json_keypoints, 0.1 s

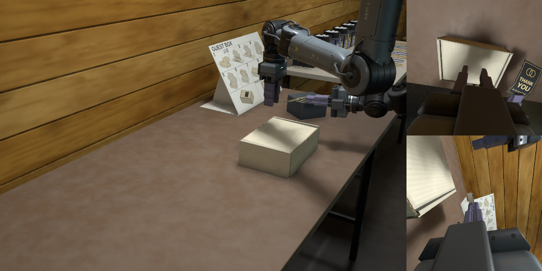R 321 -47 159, 96 28 -8, 9 0 100, 0. L 368 116 186, 0 0 -100, 16 -99 0, 30. Base. Camera -320 1204 611, 61 -69 -39, -74 -67 1
{"right": {"points": [206.2, -79.8, 169.3, 320.2, -46.7, 149.1, 322.0, -46.7, 169.5]}, "left": {"points": [367.9, 115.9, 306.2, 371.7, 91.2, 186.2, 363.7, 140.9, 186.3]}, "base": [0.0, 0.0, 0.000]}

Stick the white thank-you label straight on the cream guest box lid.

{"right": {"points": [195.4, -38.8, 170.1, 305.2, 5.1, 146.1, 307.7, 5.2, 170.9]}, "left": {"points": [368.0, 116.2, 306.4, 372.0, 91.4, 186.3, 364.1, 141.1, 186.4]}}
